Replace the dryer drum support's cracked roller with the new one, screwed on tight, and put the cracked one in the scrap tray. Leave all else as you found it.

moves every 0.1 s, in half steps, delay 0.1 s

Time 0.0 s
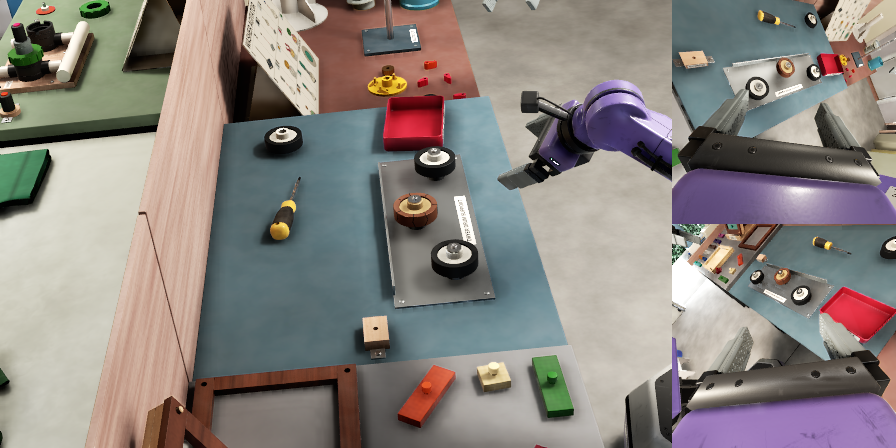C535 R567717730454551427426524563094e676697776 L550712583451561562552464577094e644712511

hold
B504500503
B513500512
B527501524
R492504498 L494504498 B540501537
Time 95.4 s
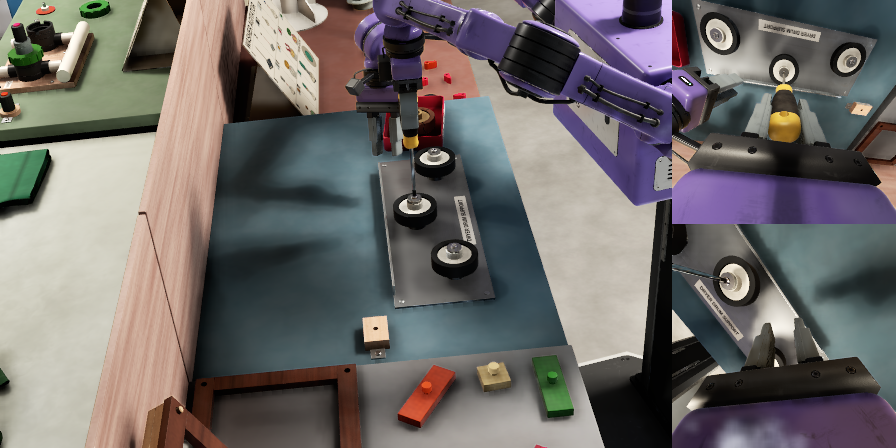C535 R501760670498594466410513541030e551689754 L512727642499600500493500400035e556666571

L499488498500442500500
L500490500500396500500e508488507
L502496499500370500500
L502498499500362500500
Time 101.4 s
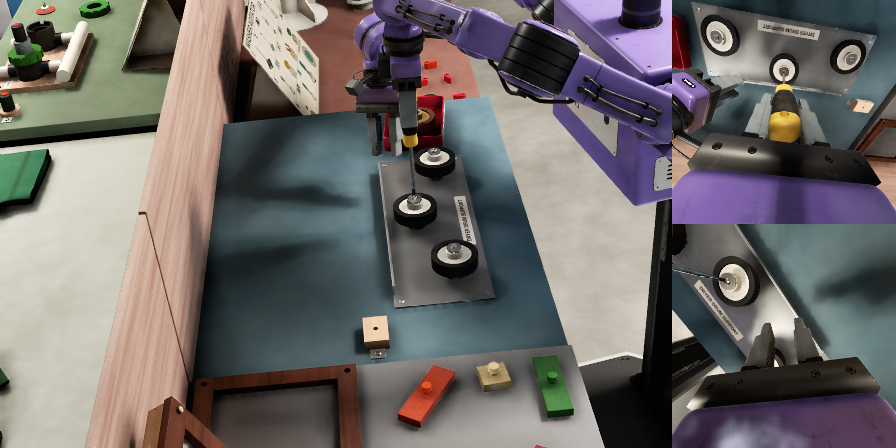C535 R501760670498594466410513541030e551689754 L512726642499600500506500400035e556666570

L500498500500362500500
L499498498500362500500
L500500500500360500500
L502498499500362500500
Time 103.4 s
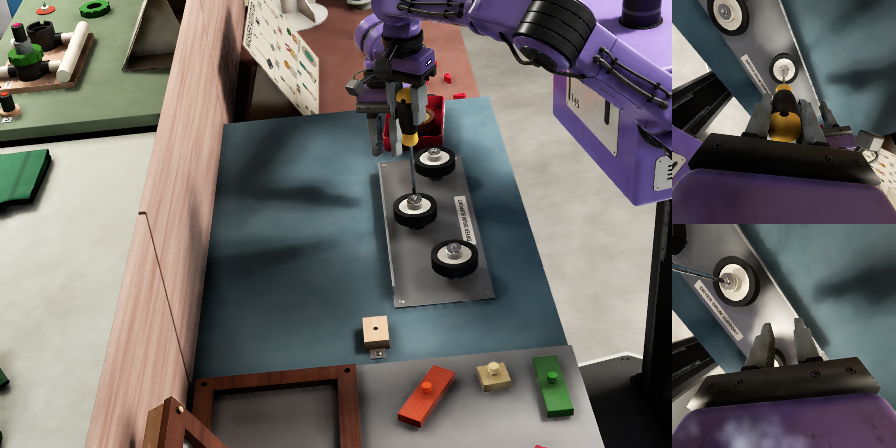C535 R501760670498594466410513541030e551689754 L512725642500600501414500550035e562658576

L502512499500424500500
L500512500500472500500
L500506500500514500500
L500502500499562498500
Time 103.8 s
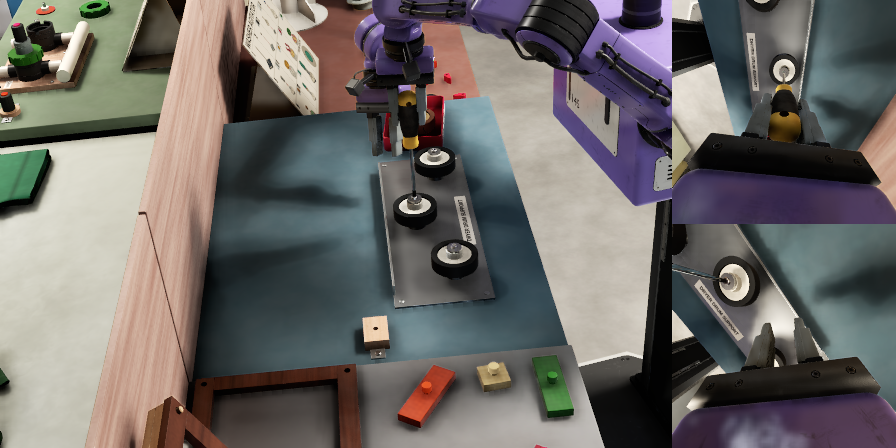C535 R501760670498594466410513541030e551689754 L512727642500600501401500511035e563657577

L502502499500600500500
L501504497499624498500
L501504497500632500500e488512491
L501504497499634498500
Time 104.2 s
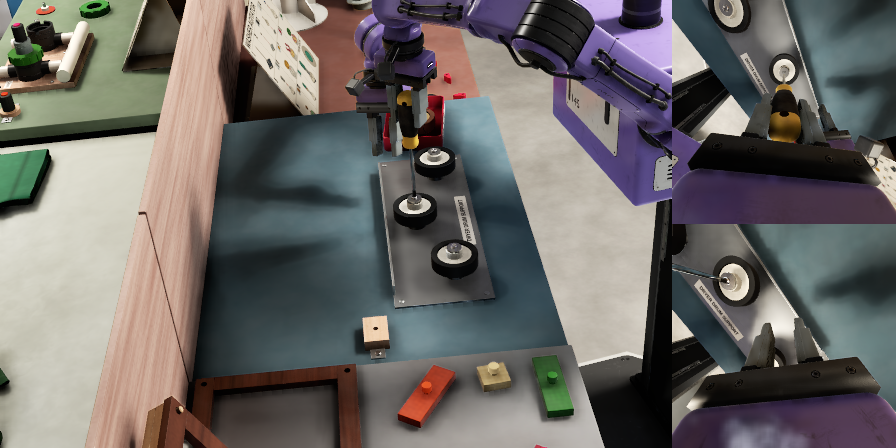C535 R501760670498594466410513541030e551689754 L512727642500600501422500563035e561659575

L502504499500634500500
L500504500499634498500
L499504498499634498500
L501504497499634498500
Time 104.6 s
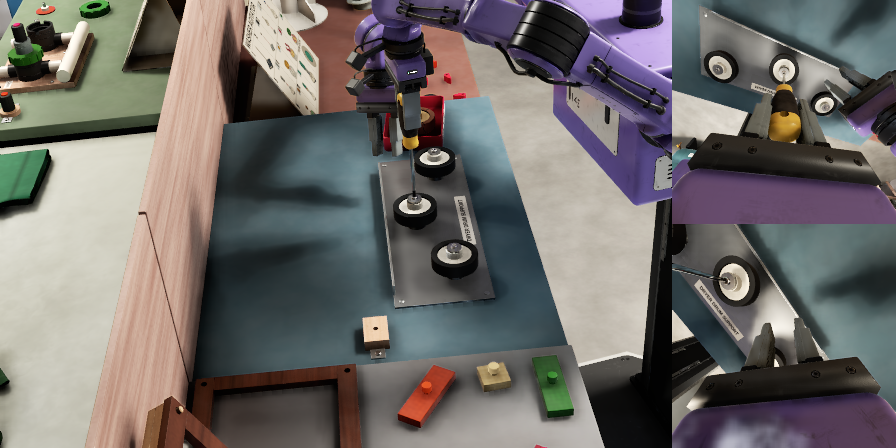C535 R501760670498594466410513541030e551689754 L512727642501600500489500599035e559661574

L501504497500628500500e495508496
L501504497500590500500
L501504497500548500500
hold
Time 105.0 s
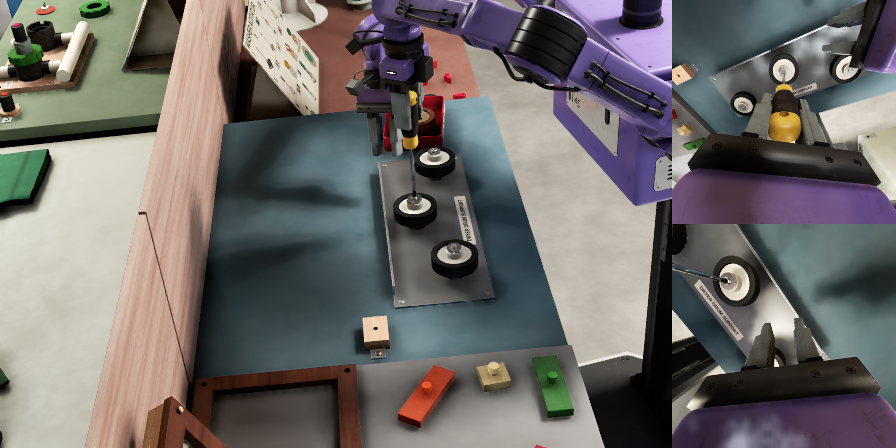C535 R501760670498594466410513541030e551689754 L512727642500600500553500585035e558662573

L500502500
hold
hold
L500502500499544498500
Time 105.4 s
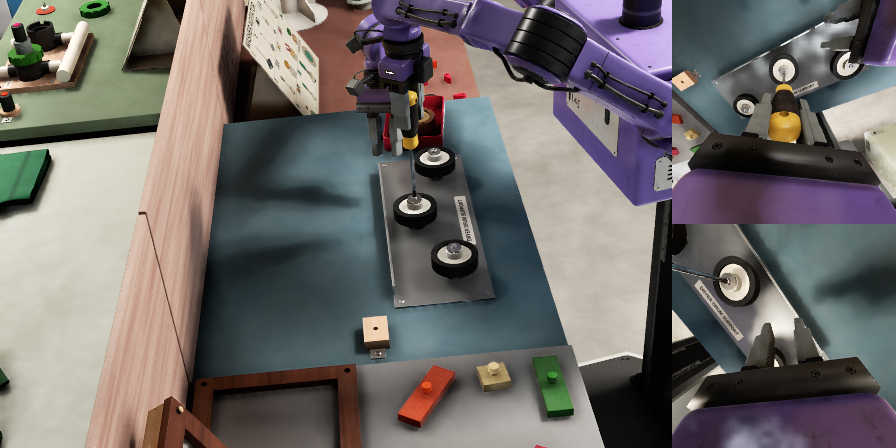C535 R501760670498594466410513541030e551689754 L512727642500600500555500583035e558662573

L500504500499588498500
L500504500500624500500
L501504497500632500500
L501504497500634500500
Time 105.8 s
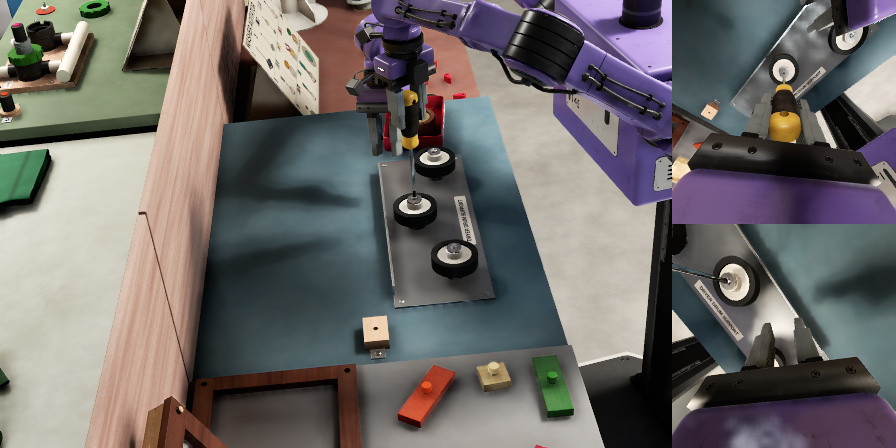C535 R501760670498594466410513541030e551689754 L512727642500600499588500548035e558663573

L499504498500634500500
L500504500499634498500e497504499
L500504500499632498500
L500504500500632500500
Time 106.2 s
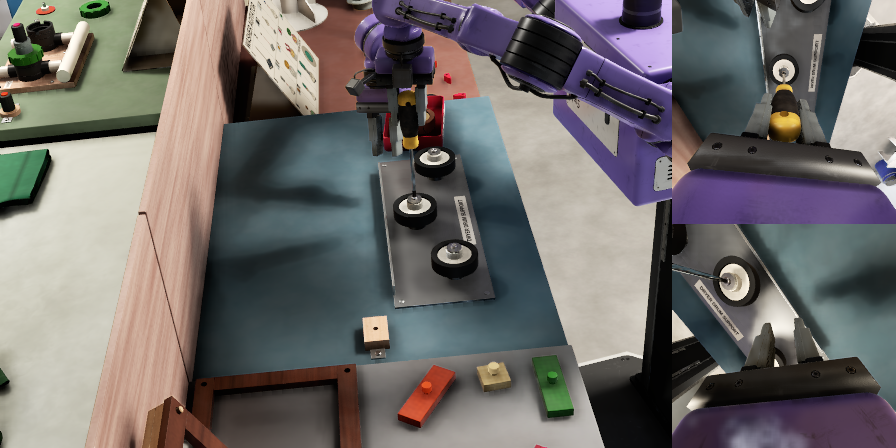C535 R501760670498594466410513541030e551689754 L512727642500600499596500472035e557665572

L500504500500634500500
L500504500500634500500
L500504500500634500500
L500504500500632500500
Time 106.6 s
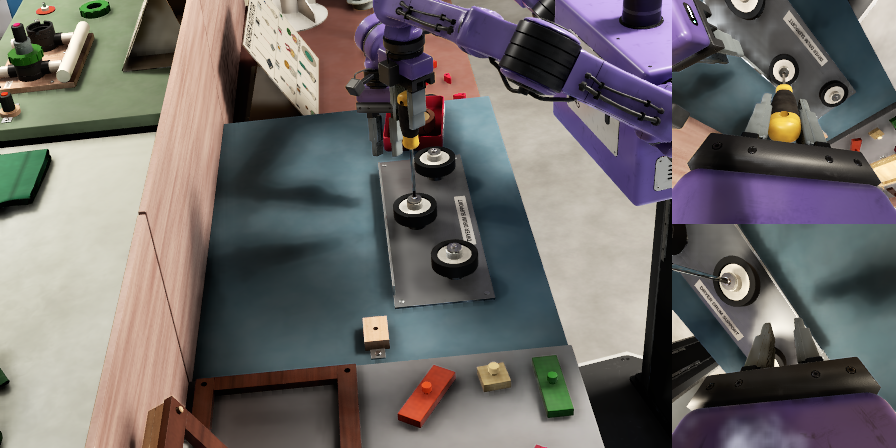C535 R501760670498594466410513541030e551689754 L512727642499600500548500412035e556666571

L499502498500624500500
L499496498500574500500
L499490498500512500500
L500488500500442500500e507488508
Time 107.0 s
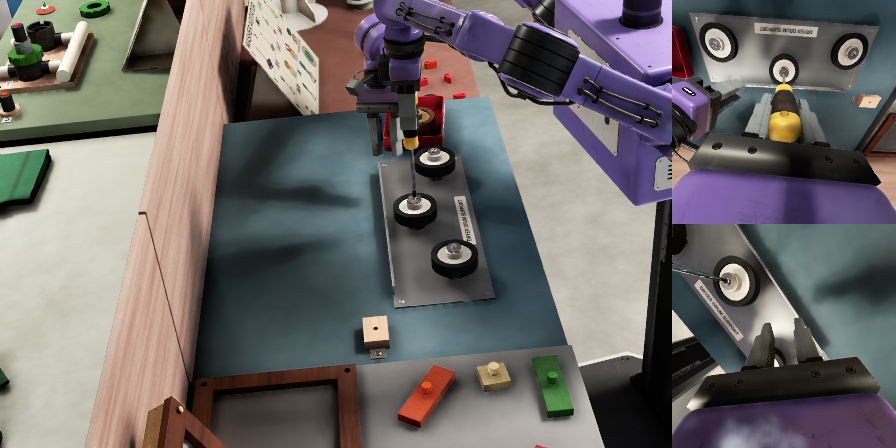C535 R501760670498594466410513541030e551689754 L512727642499600500489500401035e555667570

L500490500500396500500e508486509
L503496501500370500500
L500498500500362500500
L500498500500360500500
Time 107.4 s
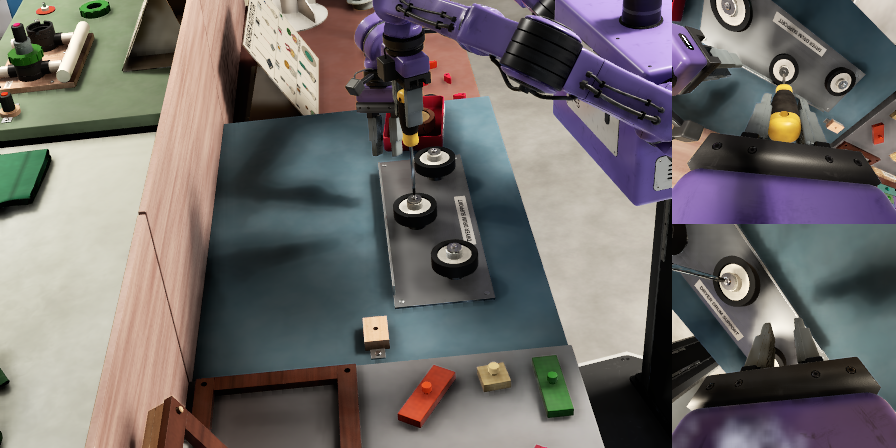C535 R501760670498594466410513541030e551689754 L512726642499600500546500411035e556665571

L499500498500360500500
L502500499500362500500
L502500499500362500500
L502498499500360500500e508488507
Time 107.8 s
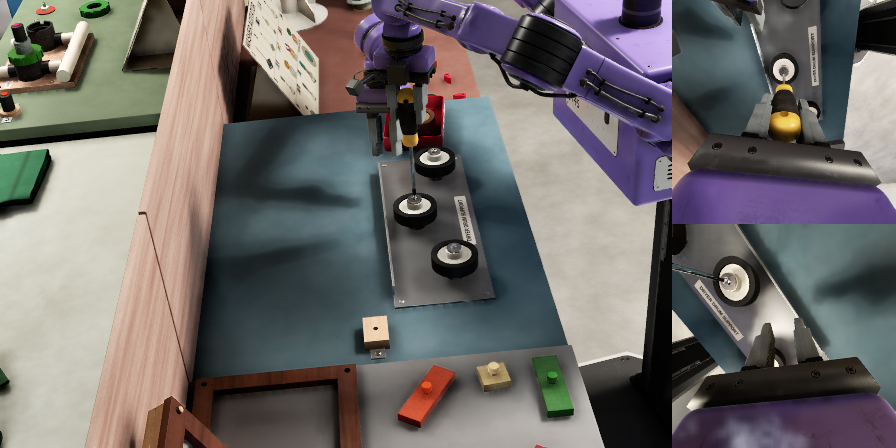C535 R501760670498594466410513541030e551689754 L512726642500600499596500473035e557664572

L500498500500360500500
L500498500500360500500
L501498502500362500500
L500498500500360500500
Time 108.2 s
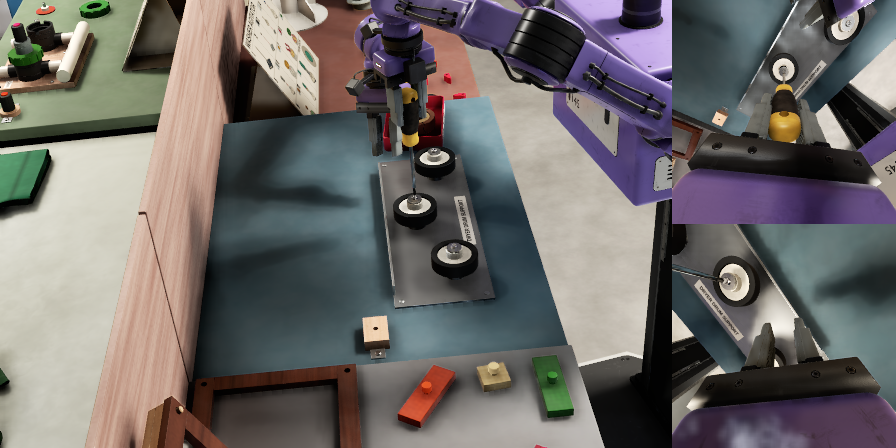C535 R501760670498594466410513541030e551689754 L512726642501600499585500553035e558663573

L500500500498360501500
L500500500498360501500
L502500499498360501500e511486508
L502498499500360500500
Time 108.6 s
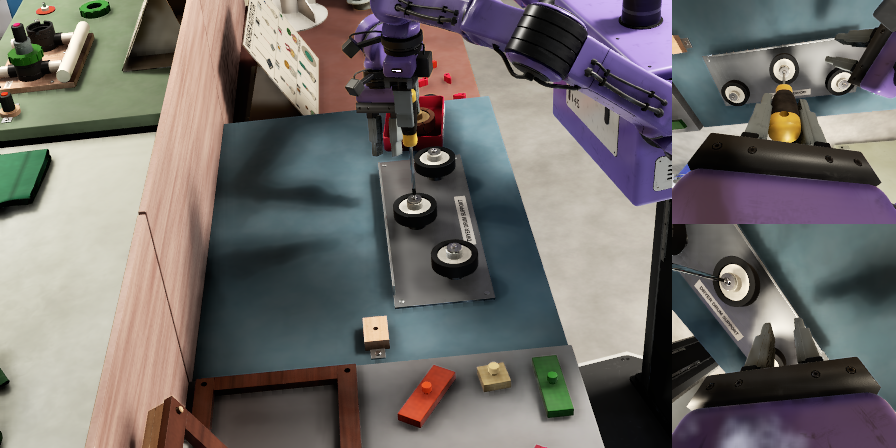C535 R501760670498594466410513541030e551689754 L512726642501600500518500598035e559662574

L502498499500360500500
L500498500500362500500
L500500500500362500500e512484509
L500500500500360500500
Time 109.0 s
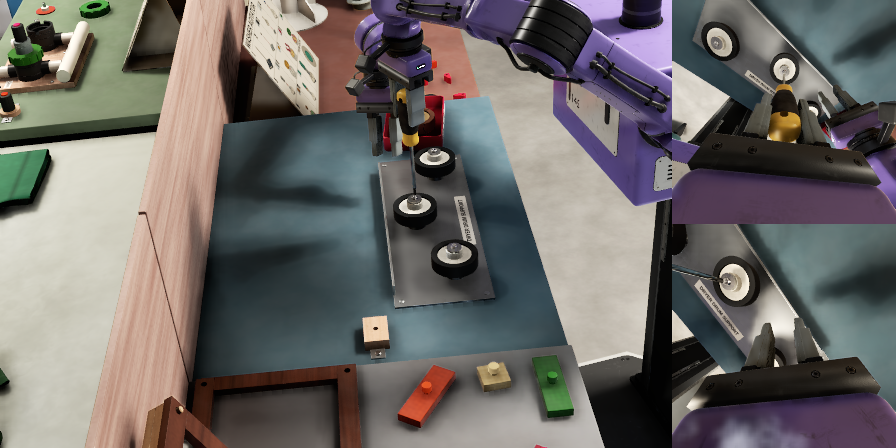C535 R501760670498594466410513541030e551689754 L512726642501600500440500580035e560660575

L500500500500366500500
L500506500500390500500
L500512500500424500500
L500512500500472500500
